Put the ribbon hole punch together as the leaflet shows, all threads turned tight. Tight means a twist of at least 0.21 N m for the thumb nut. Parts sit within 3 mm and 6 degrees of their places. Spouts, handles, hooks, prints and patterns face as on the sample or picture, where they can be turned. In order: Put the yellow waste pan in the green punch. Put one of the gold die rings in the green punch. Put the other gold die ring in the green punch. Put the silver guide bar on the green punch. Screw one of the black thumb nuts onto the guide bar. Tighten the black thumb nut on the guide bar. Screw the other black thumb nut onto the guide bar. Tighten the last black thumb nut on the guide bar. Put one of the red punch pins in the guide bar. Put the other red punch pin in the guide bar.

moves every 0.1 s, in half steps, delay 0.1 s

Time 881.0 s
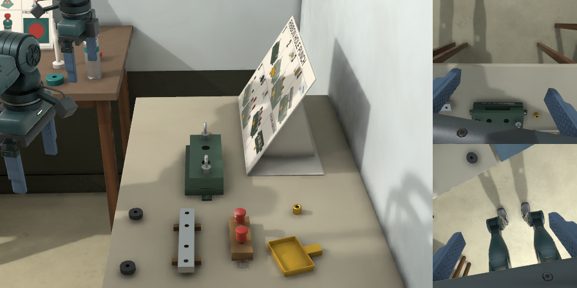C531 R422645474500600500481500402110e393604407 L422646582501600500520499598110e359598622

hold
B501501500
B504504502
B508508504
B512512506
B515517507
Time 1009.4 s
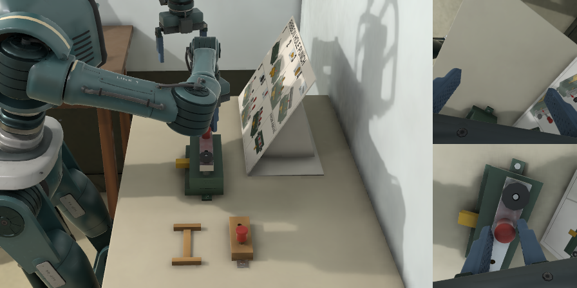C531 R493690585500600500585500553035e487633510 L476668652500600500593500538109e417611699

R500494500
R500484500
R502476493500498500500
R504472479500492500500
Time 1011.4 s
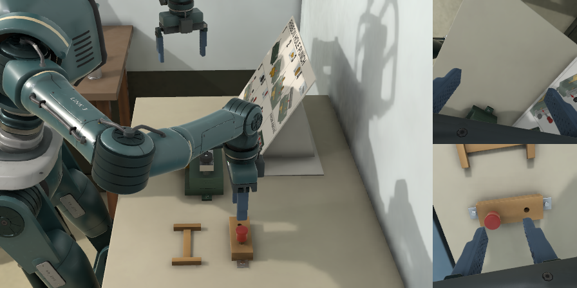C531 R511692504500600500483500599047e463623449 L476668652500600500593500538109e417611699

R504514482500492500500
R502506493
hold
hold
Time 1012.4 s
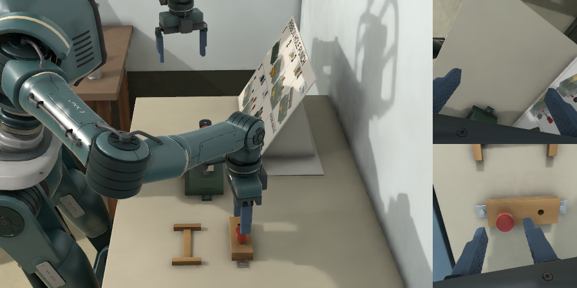C531 R512697502500600500479500598047e463625449 L476668652500600500593500538109e417611699

R500526500e502504503
R500520500500500500472e504506505
R500512500e501502502
hold
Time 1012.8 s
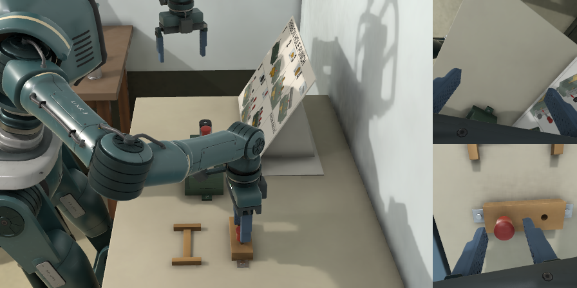C531 R512702502499600500480500598043e463626450 L476668652500600500593500538109e417611699

hold
hold
hold
R500498500500500500493
R500488500500500500504
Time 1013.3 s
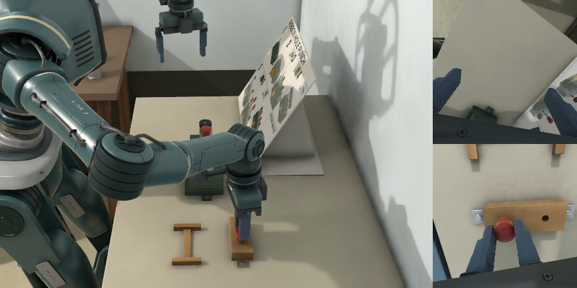C531 R512702502500600500480500598024e463626450 L476668652500600500593500538109e417611699

R500476500
R500468500
R497462502500498500500
R495456516500492500500
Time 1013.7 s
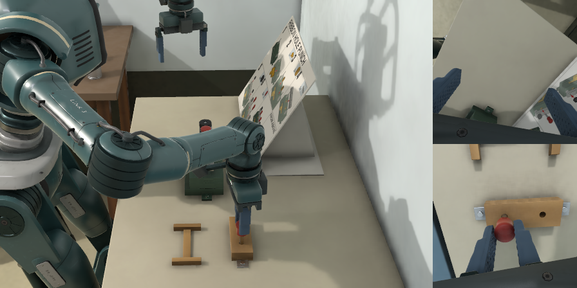C531 R512697502500600500479500598024e463623449 L476668652500600500593500538109e417611699

R490454537498484501500
R481452564498470501500
R477450585500460500500
R474452595500458500500
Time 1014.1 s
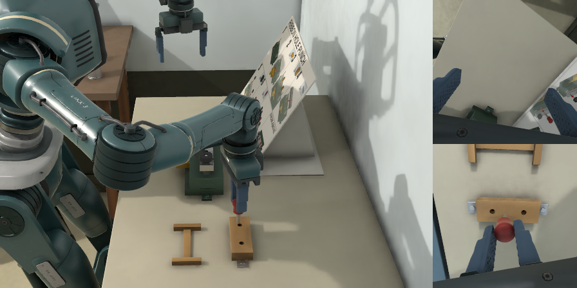C531 R510688510500600499467501594024e466621451 L476668652500600500593500538109e417611699

R472458599500456500500
R472464599500456500500e549484558
R472466599501456502500
R471470602501454502500
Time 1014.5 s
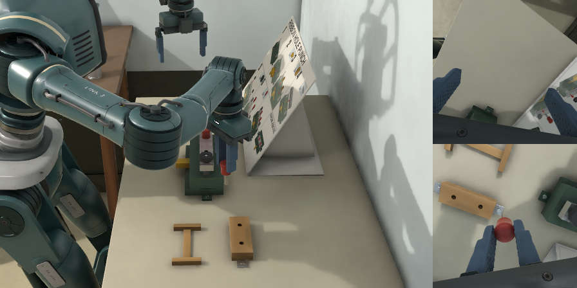C531 R503677534500600499434501576024e479618467 L476668652500600500593500538109e417611699

R471478602500454500500
R471488602502454499500
R473496598502456499500
R477512582500462500500
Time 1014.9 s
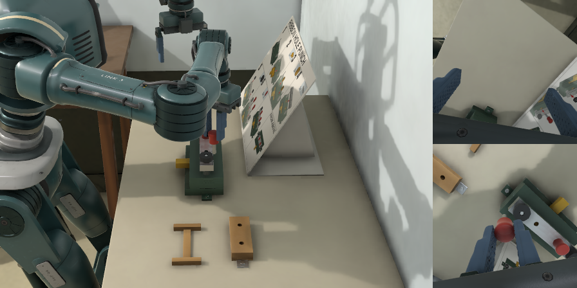C531 R497673556500600499412501548024e487617485 L476668652500600500593500538109e417611699

R481528562500472500500
R489534536501484502500
R498528514503494500500
R500514503
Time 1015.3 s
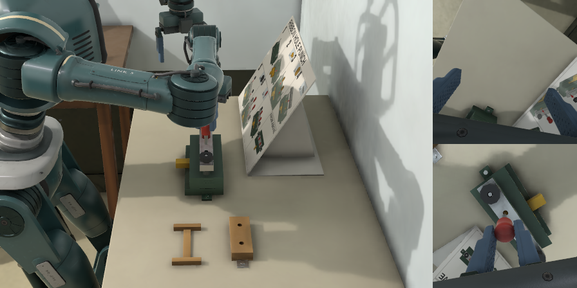C531 R493679568500600499405500531024e489621494 L476668652500600500593500538109e417611699

R499504498500500500500
hold
hold
R502502499
R503506500
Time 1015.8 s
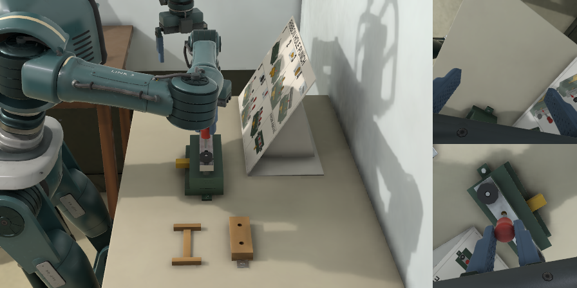C531 R493680568500600500405500531024e489621494 L476668652500600500593500538109e417611699

R503510500500500503500
R500510500
R500508500
R500506500
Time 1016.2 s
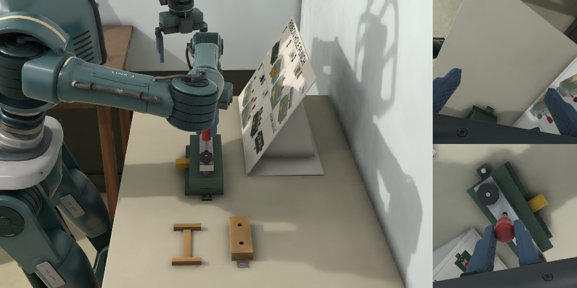C531 R494682568498600499405499531024e488622494 L476668652500600500593500538109e417611699

R500506500
R500508500
R500510500
R500510500
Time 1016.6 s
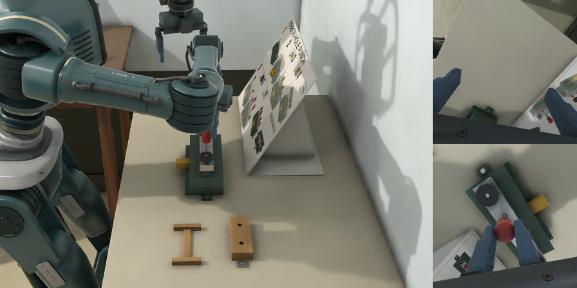C531 R494683568499600499405499531024e488623494 L476668652500600500593500538109e417611699

R500510500
R500510500
R500510500
R500510500
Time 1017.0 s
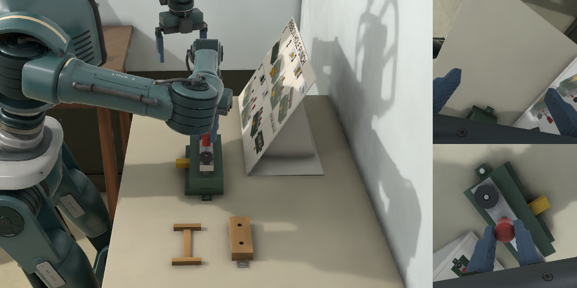C531 R494685568499600499405499531024e488624494 L476668652500600500593500538109e417611699

R500510500
R500510500
R500510500
R500508500
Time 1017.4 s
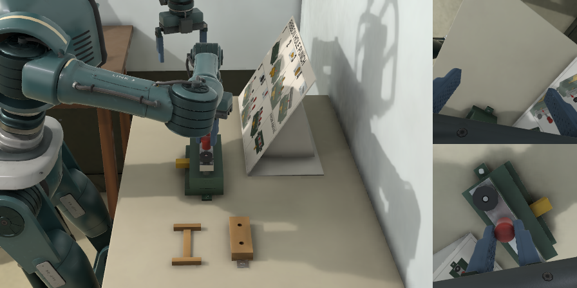C531 R494688568499600499405499531024e488625495 L476668652500600500593500538109e417611699

R500508500
R500508500
R500508500
R500504500
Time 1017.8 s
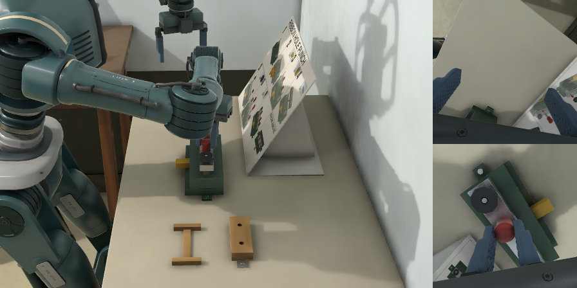C531 R494690568498600499405499531024e488626495 L476668652500600500593500538109e417611699

hold
hold
R500502500500500500511
hold
hold
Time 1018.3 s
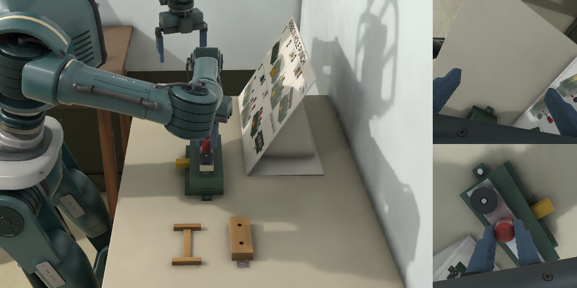C531 R494690568499600499405499531030e488626495 L476668652500600500593500538109e417611699

hold
R500494500
R500484500
R499474496
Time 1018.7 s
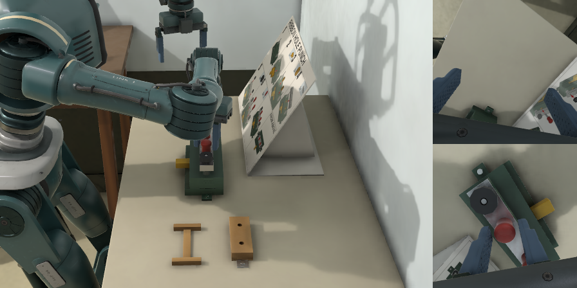C531 R494689568499600499405499531035e488626495 L476668652500600500593500538109e417611699

R495462486
R486454465
R473450435
R461452412500500500540
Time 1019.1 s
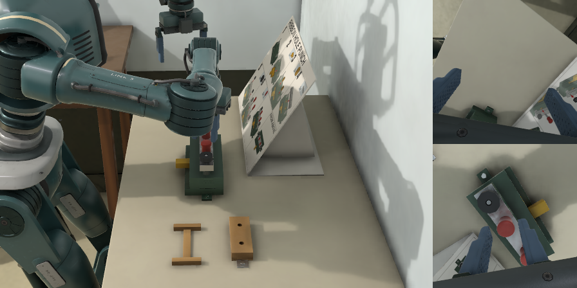C531 R492682564499600500405499531035e488622490 L476668652500600500593500538109e417611699

R457456400499500498540
R459464403499500498540e457472402
R465472416500500500540e455476416
R472480436498500501540
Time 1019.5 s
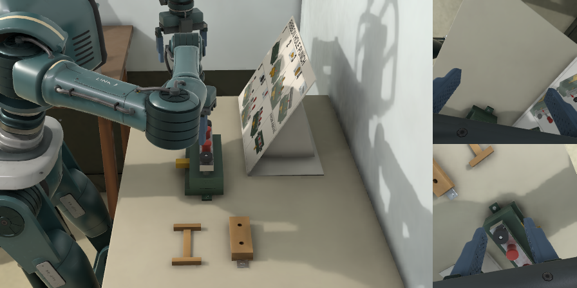C531 R483671542501600500405501531058e478615465 L476668652500600500593500538109e417611699

R482488459498500501540
R490494477498500501539
R496498491
R499500498500500500500
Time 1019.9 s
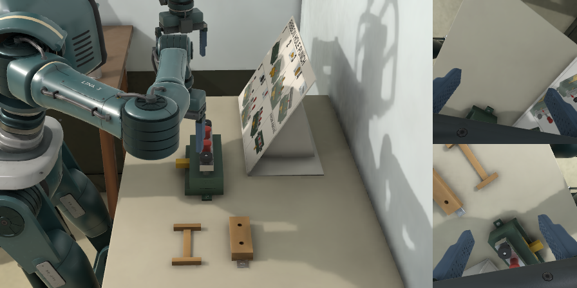C531 R479669534500600499405500531094e474614460 L476668652500600500593500538109e417611699

R500500500
hold
hold
hold
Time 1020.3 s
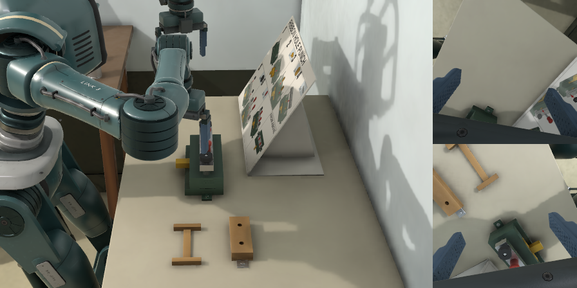C531 R479669534500600500405500531110e474614459 L476668652500600500593500538109e417611699

hold
hold
hold
hold
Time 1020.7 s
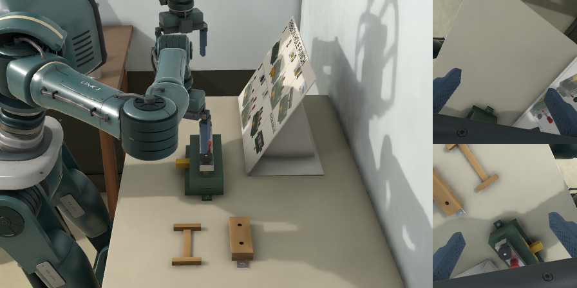C531 R479669534500600500405500531110e474614459 L476668652500600500593500538109e417611699

hold
hold
hold
hold
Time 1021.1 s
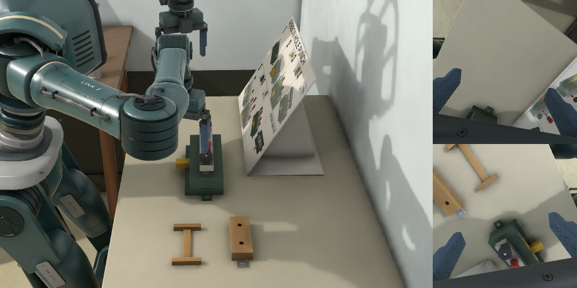C531 R479669534500600500405500531110e474614459 L476668652500600500593500538109e417611699

done
